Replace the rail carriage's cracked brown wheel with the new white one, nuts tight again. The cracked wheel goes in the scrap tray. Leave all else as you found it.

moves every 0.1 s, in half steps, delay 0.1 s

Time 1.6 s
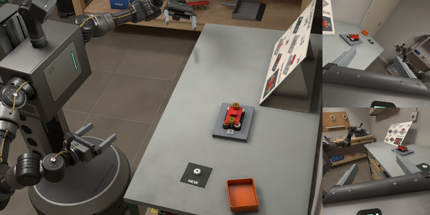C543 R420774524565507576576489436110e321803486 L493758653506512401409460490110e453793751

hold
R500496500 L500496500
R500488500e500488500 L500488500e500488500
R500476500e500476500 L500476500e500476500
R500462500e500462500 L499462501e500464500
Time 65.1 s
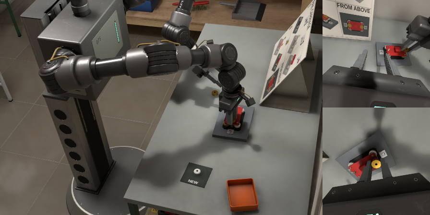C543 R533802552500600500461500408025e476711534 L532787593571559462453500412050e511695642

R499500499500382500500e501500501
R500500500500382500500e500496503
R500498500500382500500e500498503
R500498500500384500500e501498504
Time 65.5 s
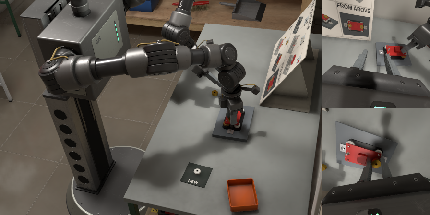C543 R533802552500600500541500409025e476710535 L532787593571559462453500412050e511695642

R499498499501382501500e501502501
R499498499500382500500e501500501
R500500500500382500500e500500500
R500500500500382500500e500500500
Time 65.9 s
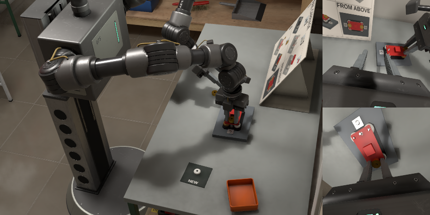C543 R533802552500600500595500468025e476710535 L532787593571559462453500412050e511695642

R500500500500382500500
R500500500500382500500e497486505
R500500500500390500500
R499500499500428500500
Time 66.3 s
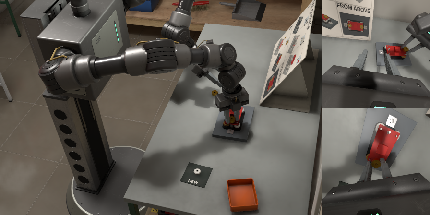C543 R533802552500600500589500546025e476708536 L532787593571559462453500412050e511695642

R499500499500468500500
hold
hold
R500500500500546500510
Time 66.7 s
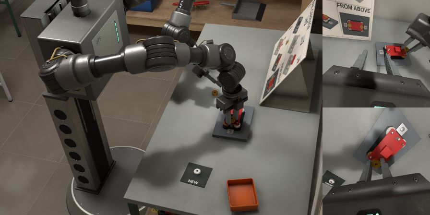C543 R533802552500600500582500558025e475707536 L532787593571559462453500412050e511695642

R500500500500592500505
R500500500500618500500
R499500501500618500500
R499498501500618500500
